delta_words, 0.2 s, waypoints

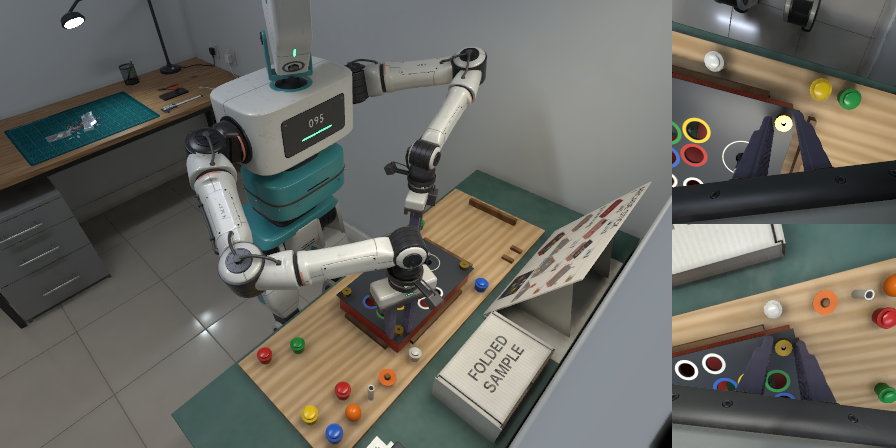R 109 793 523, 0 100 0, -92 0 -38, 31. L 189 793 830, 0 100 0, 37 0 93, 31. Base. Camera 1681, -3 67 74, 100 4 0

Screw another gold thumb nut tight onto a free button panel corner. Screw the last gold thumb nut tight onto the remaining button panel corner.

R right 0 ccw 27 L right 0 ccw 27 B500500500
